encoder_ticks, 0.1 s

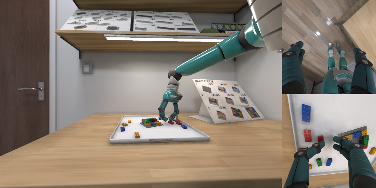R joints 99 118 -92 102 115 -65 -59, 403 -521 33, 9 15 -98, 50 84 18, 20, tips 0 -19 145, 12 19 147, -12 18 147. L joints 138 69 -84 103 -63 95 -26, 470 156 219, 0 0 -100, 0 -100 0, 126, tips 0 75 145, 12 -74 147, -12 -74 147. Torso joints 384. Base. Head -46 0. Camera 158 -64 161, 70 -72 0, -72 -70 0
3175,3393,1005,3211,3356,1310,1374,20,0,-19,145,12,19,147,-12,18,147,3616,2838,1087,3224,1328,3130,1754,126,0,75,145,12,-74,147,-12,-74,147,384,0,0,2048,1526,2047

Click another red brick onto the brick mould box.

3174,3392,1010,3227,3351,1315,1391,22,0,-20,146,12,19,147,-12,19,147,3616,2838,1087,3223,1328,3130,1754,126,0,75,145,12,-74,147,-12,-74,147,384,0,0,2048,1528,2047
